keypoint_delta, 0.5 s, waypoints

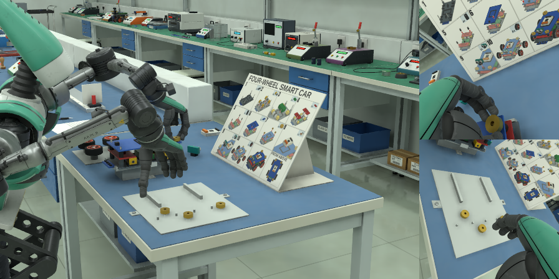R -121 445 1231, 0 100 0, 34 0 94, 96, tips 15 -21 118, 21 114 119, 4 115 121, -12 116 117, -27 111 98. L -107 470 1721, -1 100 0, -73 0 -69, 20, tips 15 -29 124, 24 -65 125, 7 -64 125, -10 -40 66, -22 -39 60. Base. Camera 583, 0 27 96, 100 1 0

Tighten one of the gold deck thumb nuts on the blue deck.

R499500500502501499499501501t500501500i499500500m500500500r500500500l500502498 L501500501506499523491499475t501483495i499507498m499507497r500500495l502500495 B500500500
